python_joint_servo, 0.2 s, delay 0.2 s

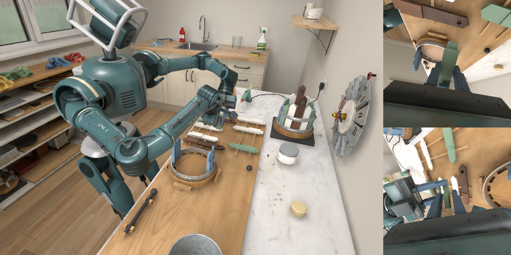R joints 79 24 -68 97 96 -70 69, 456 58 1059, 0 65 -76, 0 -76 -65, 24. L joints 91 51 -89 104 118 -60 136, 456 93 1032, -1 -64 -76, 100 0 0, 30. Torso joints 402. Base. Camera 637 -705 1501, -30 80 -53, 93 36 2
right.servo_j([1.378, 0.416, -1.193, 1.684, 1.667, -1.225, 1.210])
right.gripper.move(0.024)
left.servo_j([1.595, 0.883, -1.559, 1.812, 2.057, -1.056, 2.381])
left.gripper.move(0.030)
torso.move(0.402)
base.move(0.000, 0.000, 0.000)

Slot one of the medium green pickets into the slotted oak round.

right.servo_j([1.372, 0.414, -1.197, 1.684, 1.661, -1.218, 1.211])
right.gripper.move(0.000)
left.gripper.move(0.021)
